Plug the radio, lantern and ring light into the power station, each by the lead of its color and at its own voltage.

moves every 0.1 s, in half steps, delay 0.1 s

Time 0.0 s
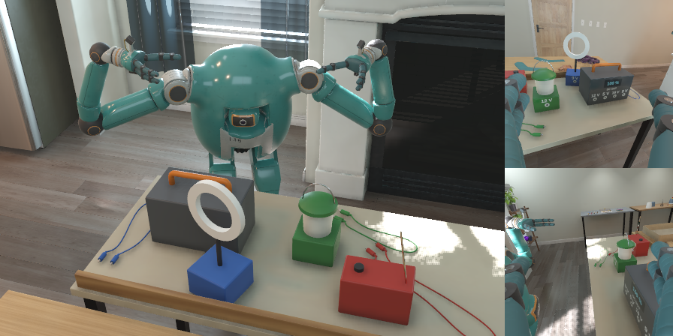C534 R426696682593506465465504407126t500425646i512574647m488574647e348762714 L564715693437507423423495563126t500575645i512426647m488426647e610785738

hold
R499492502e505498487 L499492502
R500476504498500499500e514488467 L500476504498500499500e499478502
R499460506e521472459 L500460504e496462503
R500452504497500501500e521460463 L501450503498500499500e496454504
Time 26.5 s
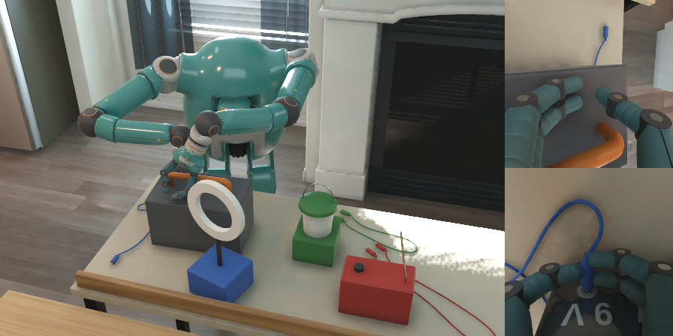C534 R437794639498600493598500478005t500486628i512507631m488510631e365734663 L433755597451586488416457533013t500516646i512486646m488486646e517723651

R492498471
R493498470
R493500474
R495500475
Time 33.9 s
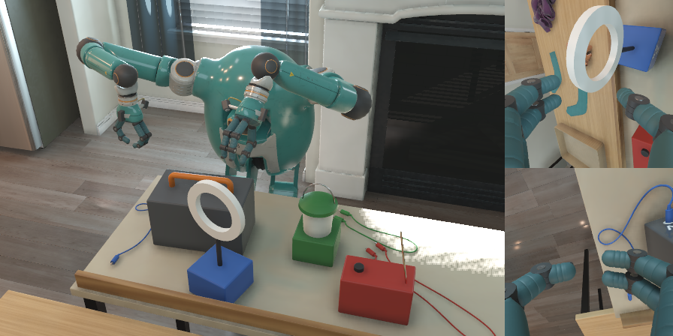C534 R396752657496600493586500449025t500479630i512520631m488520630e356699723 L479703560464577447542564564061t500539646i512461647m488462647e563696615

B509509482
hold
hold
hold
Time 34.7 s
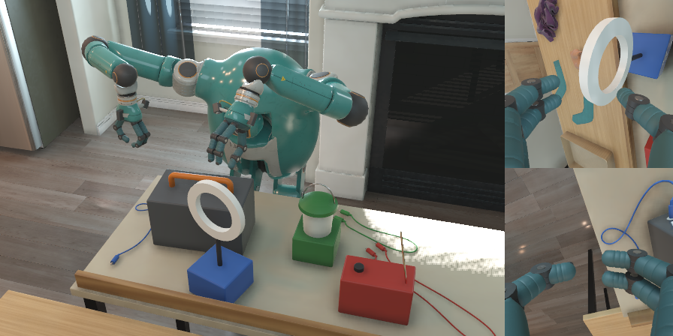C534 R396752658496600494584500445025t500479630i512520631m488520630e360699726 L474703557462577448545564562061t500539646i512461647m488462647e559696605

hold
L498510495
L495518488500498500500
L493520487
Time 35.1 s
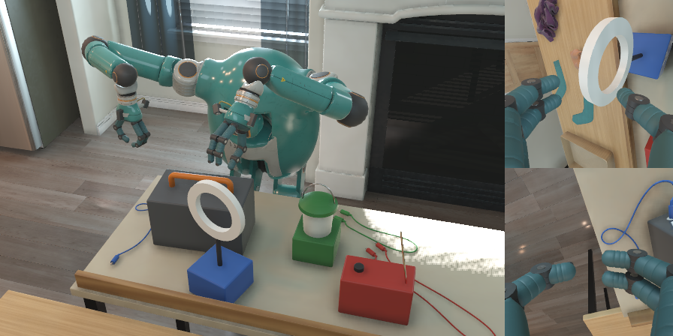C534 R396752658496600494584500445025t500479630i512520631m488520630e360699726 L474704557462577448545564562061t500539646i512461647m488462647e559697605

L493514492
L496508496
hold
hold
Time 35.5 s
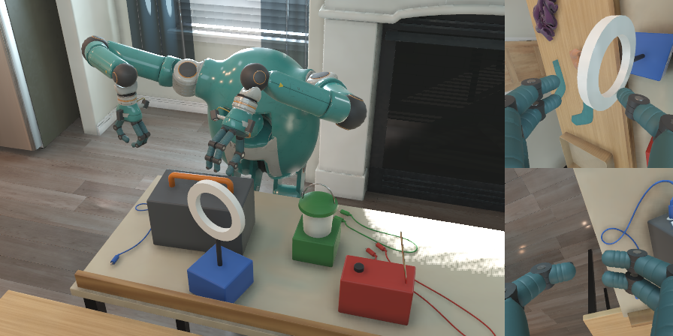C534 R396752658496600494584500445025t500479630i512520631m488520630e360699726 L473707555462576448544564562061t500539646i512461647m488462647e558698605

hold
L495512493
L488522485
L483528480
L484528478
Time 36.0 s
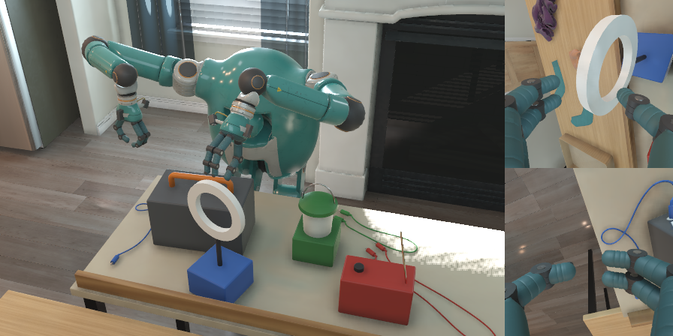C534 R396752658496600494584500445025t500479630i512520631m488520630e360699726 L471710553462577448544564562061t500539646i512461647m488462647e557699604

L485526481
L488522483
L489520486
L489522486
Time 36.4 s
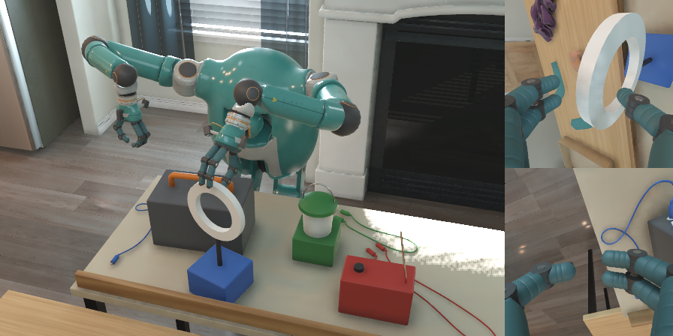C534 R396752658496600494584500445025t500479630i512520631m488520630e360699726 L468715549462577448544564562061t500539646i512461647m488462647e554702603

L492516489
L495510493
L499504497
hold
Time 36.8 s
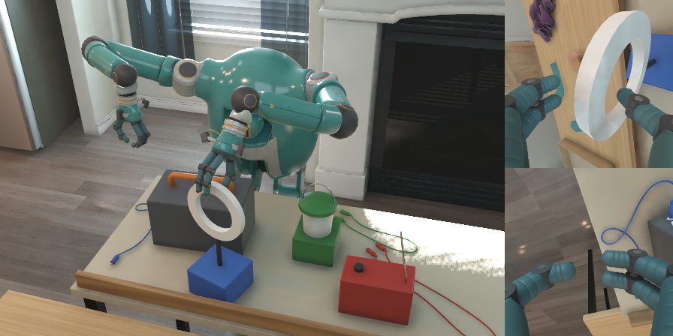C534 R396752658496600494584500445025t500479630i512520631m488520630e360699726 L467718547462577448544564562061t500539646i512461647m488462647e552704603

L500500500
hold
Lt500496500i500504500m500504500
Lt500495500i500505500m500505500
Lt500495500m500505500
Lt500495500i500505500m500505500
Lt500495500i500505500m500505500
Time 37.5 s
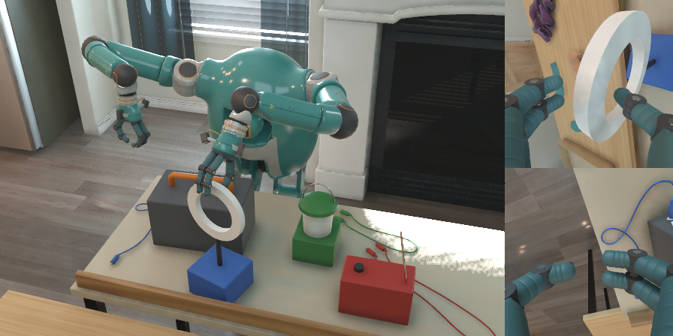C534 R396752658496600494584500445025t500479630i512520631m488520630e360699726 L467718547462577448544564562052t500535646i512465647m488466647e552704603

Lt500495500i500506500m500505500
Lt500494500i500506500m500505500
Lt500494500i500506500m500505500
Lt500494500i500506500m500505500
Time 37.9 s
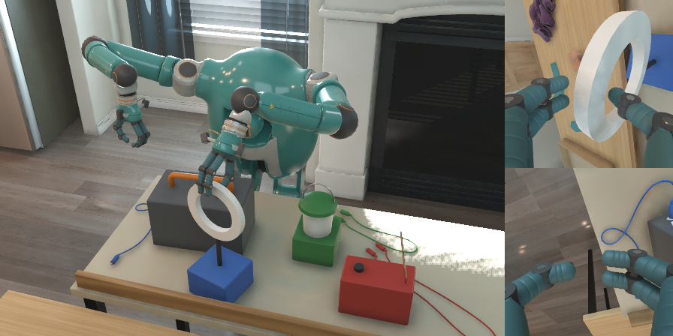C534 R396752658496600494584500445025t500479630i512520631m488520630e360699726 L467718547462577448544564562040t500529646i512472647m488472647e552704603

Lt500494500i500506500m500505500
Lt500494500i500506500m500505500
Lt500494500i500506500m500505500
Lt500494500i500506500m500505500
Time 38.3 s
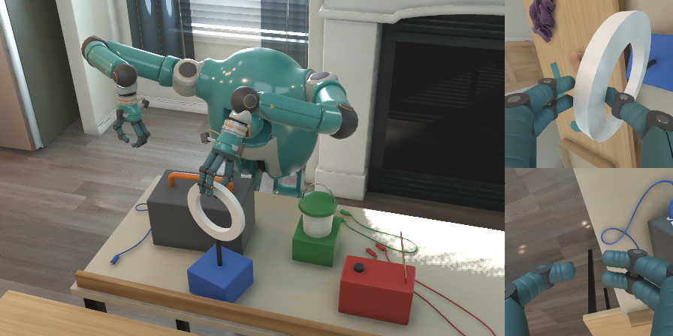C534 R396752658496600494584500445025t500479630i512520631m488520630e360699726 L467718547462577448544564562027t500522646i512478647m488477647e552704603

Lt500494500i500506500m500505500
Lt500499500i500506500m500505500
Li500506500m500505500
Lt500501499i500506499m500505500
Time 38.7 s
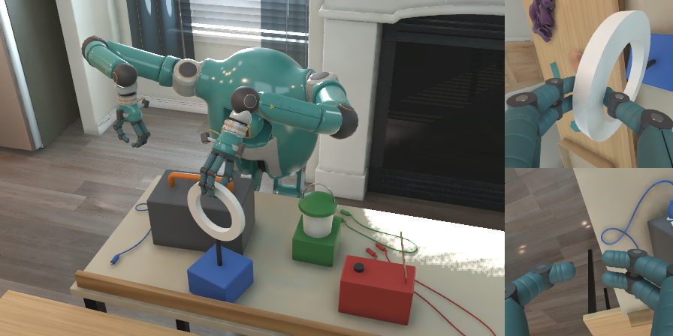C534 R396752658496600494584500445025t500479630i512520631m488520630e360699726 L467718547462577448544564562018t500519646i512485647m488483647e553704603

Li500506499m500505500
Li500506500m500505500
Li500505500m500505500
Li500505500m500505500
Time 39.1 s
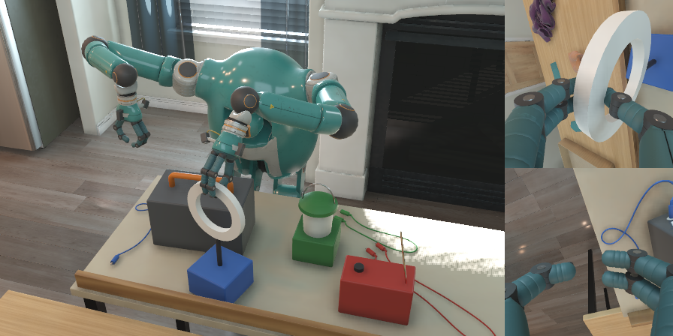C534 R396752658496600494584500445025t500479630i512520631m488520630e360699726 L467718547462576448544564562013t500520646i512491647m488488647e552704603

Lm500506500
Li500501500m500506500
Lt500488496i500509496m500508496
Lt500476489i500518490m500516491
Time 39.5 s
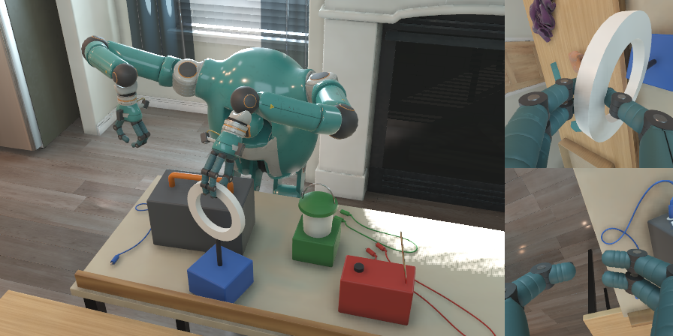C534 R396752658496600494584500445025t500479630i512520631m488520630e360699726 L467718547462576448544564562010t500520645i512493647m488493647e552704603

Lt500468482i500526485m500523486
Lt500471483
Lt500472485i500525486
Lt500474486m500522487
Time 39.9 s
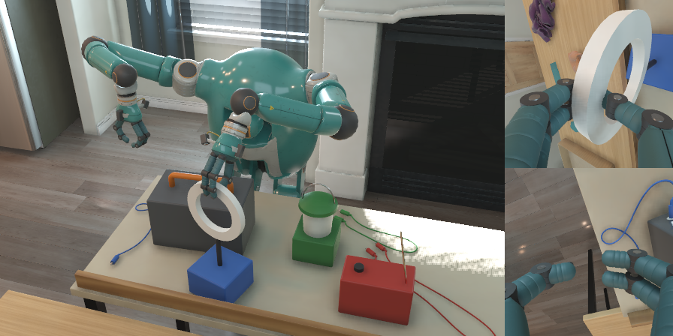C534 R396752658496600494584500445025t500479630i512520631m488520630e360699726 L466719547462576448544565562001t500514643i512496646m488495645e553705603

L501492503501500498500
hold
hold
L502484501
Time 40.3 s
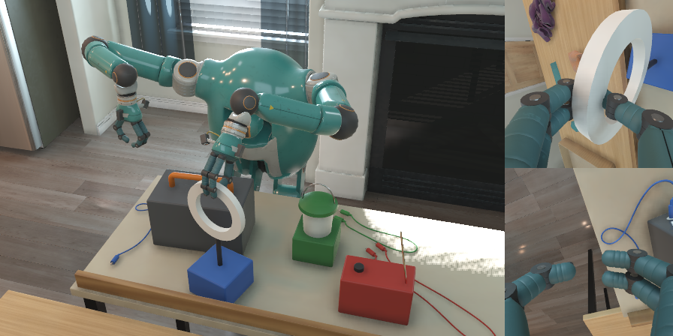C534 R396752658496600494584500445025t500479630i512520631m488520630e360699726 L466719547463576447544565562001t500514643i512496646m488495645e553705603

L502474501
L501464503
L502456505
L507444504501496498500
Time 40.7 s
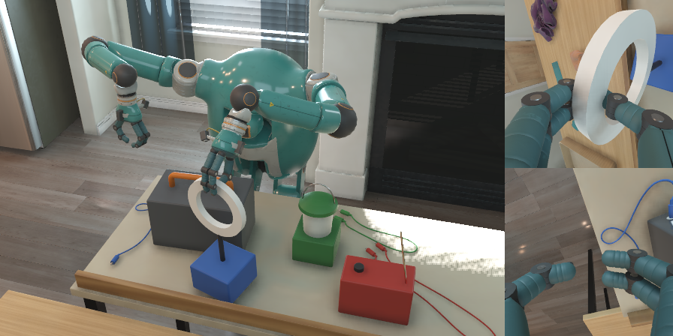C534 R396752658496600494584500445025t500479630i512520631m488520630e360699726 L467715546463576447544564562001t500514643i512497646m488496645e552703603

L513440497503492499500
L520444488503486499500
L530456477501482498500
L538468470501478498500
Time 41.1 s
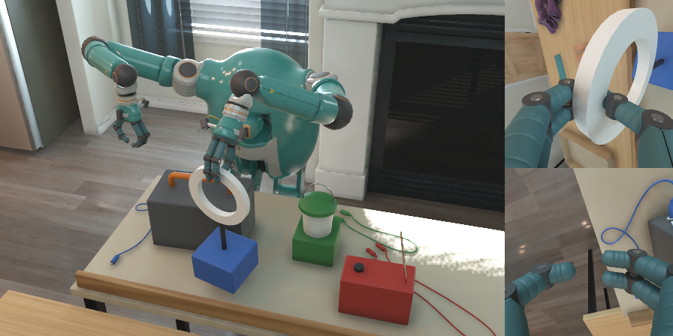C534 R396752658496600494584500445025t500479630i512520631m488520630e360699726 L470706543467577445540564566000t500514643i512497646m488497645e549697604

L541486467501474498500e496480507
L534508472501476498500
L525522481500480500500
L513532491501484498500
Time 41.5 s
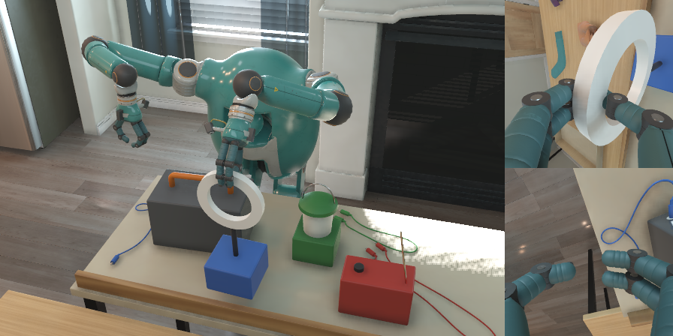C534 R396752658496600494584500445025t500479630i512520631m488520630e360699726 L477706536477577440528564571000t500514643i512497646m488496645e548695605

L504528500501490498500
L499516506
L501506507502498501500
hold
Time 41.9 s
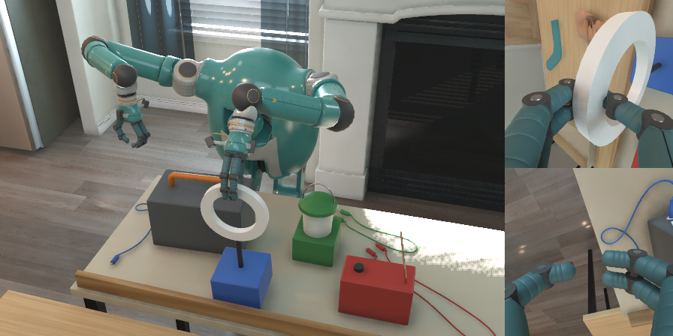C534 R396752658496600494584500445025t500479630i512520631m488520630e360699726 L478713535481577439524564573000t500514643i512497646m488497645e550699604

hold
L500492504
hold
hold
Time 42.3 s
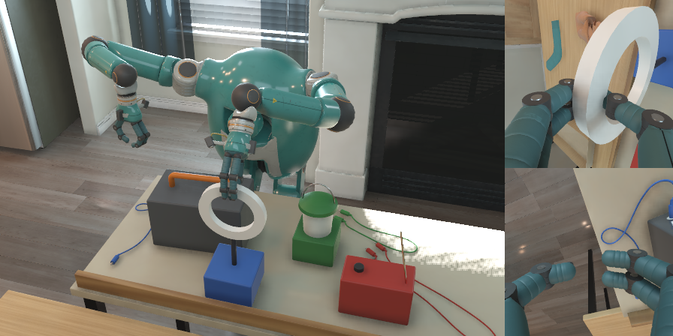C534 R396752658496600494584500445025t500479630i512520631m488520630e360699726 L478713535480576439523565573000t500514643i512497646m488497645e550699604

Li500524485m500520488
L503490508
L502488510503500499500
hold
